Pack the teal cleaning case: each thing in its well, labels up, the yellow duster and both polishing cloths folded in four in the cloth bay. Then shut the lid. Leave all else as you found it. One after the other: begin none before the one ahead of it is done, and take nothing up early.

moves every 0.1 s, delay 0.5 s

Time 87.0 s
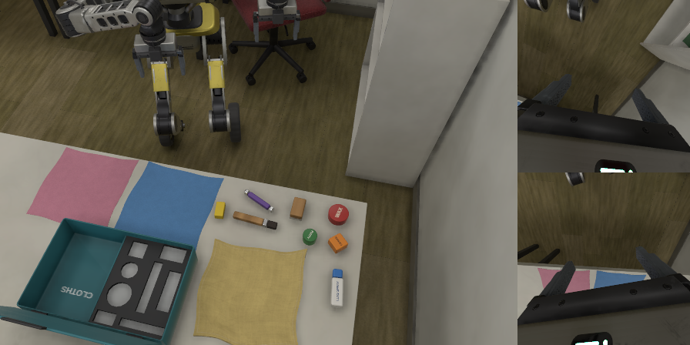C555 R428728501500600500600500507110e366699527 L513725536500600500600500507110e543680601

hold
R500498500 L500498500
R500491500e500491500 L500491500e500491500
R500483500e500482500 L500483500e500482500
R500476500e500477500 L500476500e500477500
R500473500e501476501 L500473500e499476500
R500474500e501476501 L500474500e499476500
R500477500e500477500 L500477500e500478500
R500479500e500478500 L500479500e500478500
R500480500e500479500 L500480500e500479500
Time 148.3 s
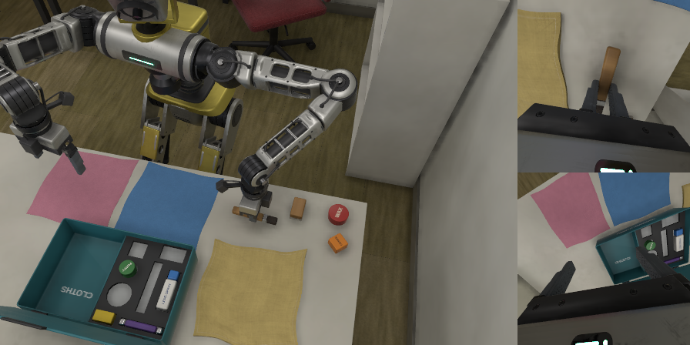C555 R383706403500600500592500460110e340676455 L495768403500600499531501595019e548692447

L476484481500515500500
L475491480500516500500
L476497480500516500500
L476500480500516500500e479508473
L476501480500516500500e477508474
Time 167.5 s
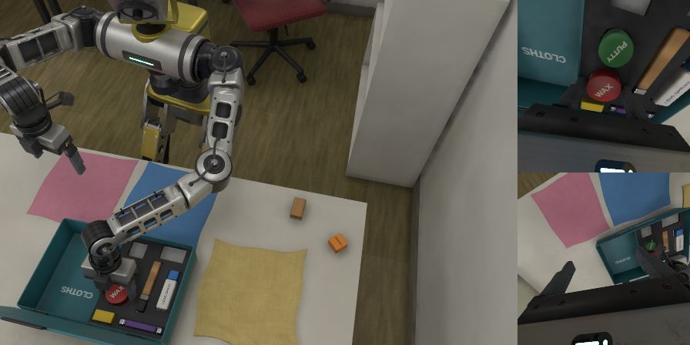C555 R383706403500600500592500460110e341677455 L412763345496598480598500478066e472711400

L518472505501497500500
L529481508502496500500
L536491510502495500500
L539498510502494500500
L540501511502494500500e539501505
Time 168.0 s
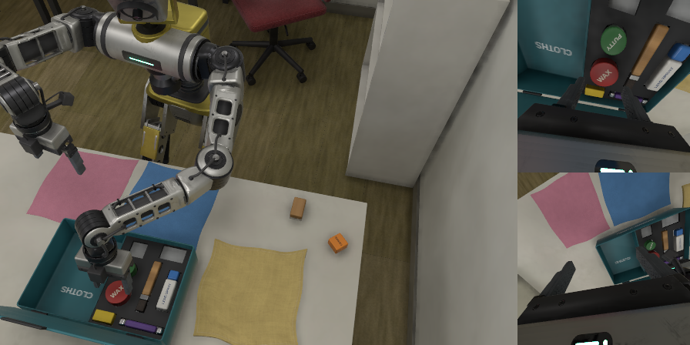C555 R383706403500600500592500460110e341677455 L413749345496598480598500478066e473704399

L539501511502494500500
L539500511502494500500
L539500511502494500500
L540500511502494500500
L539500511502494500500
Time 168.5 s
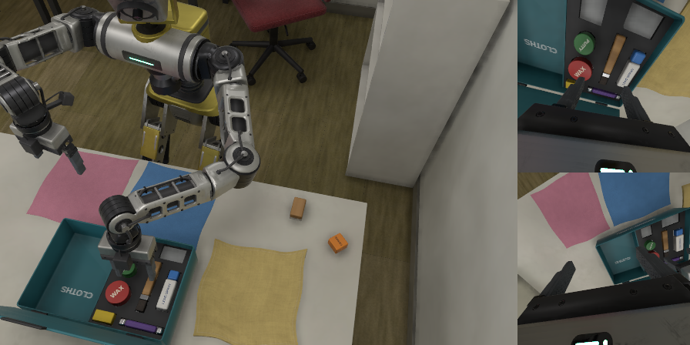C555 R383706403500600500592500460110e341677455 L431744350497598482599501488066e491704400

L539500510502495500500
L539500510503495500500
L539501511502494500500
L539502511502494500500
L539502511502494500500
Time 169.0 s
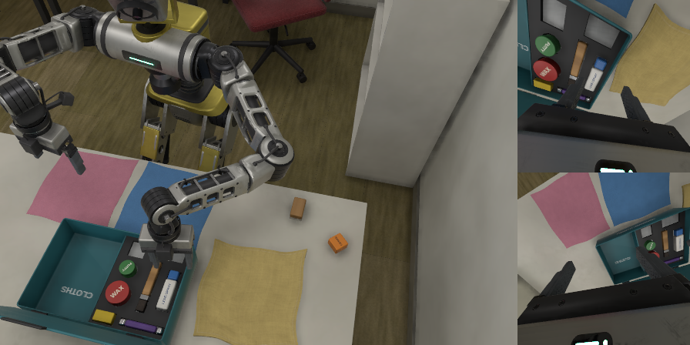C555 R383706403500600500592500460110e340676455 L450744356498599484600501498066e507705404

L539502511502494500500
L539504511502494500500
L539505511502494500500
L539506511502495500500
L538507510502495501500
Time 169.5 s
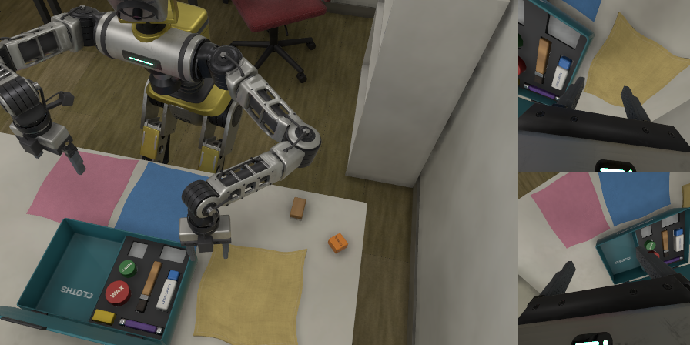C555 R383706403500600500592500460110e340676455 L473744362500599488600501509066e526704416

L538507510502494501500
L539507511502494500500
L539507511502494500500
L538508511502494500500
L538508510502494500500
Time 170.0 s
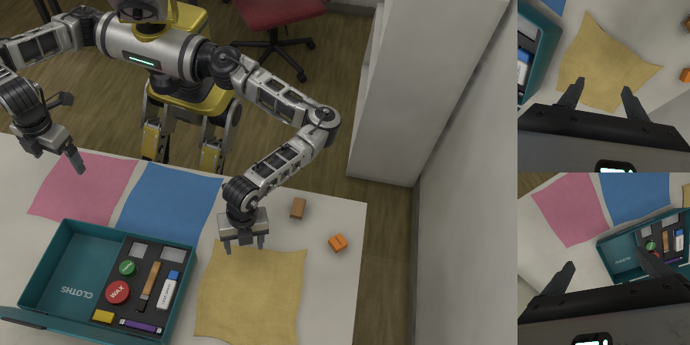C555 R383706403500600500592500460110e340676455 L493747368500600491598502519066e538701428

L539507511502494500500
L539507511501495500500
L538507511501495500500e508495519
L538508511502494500500
L538507510502494500500
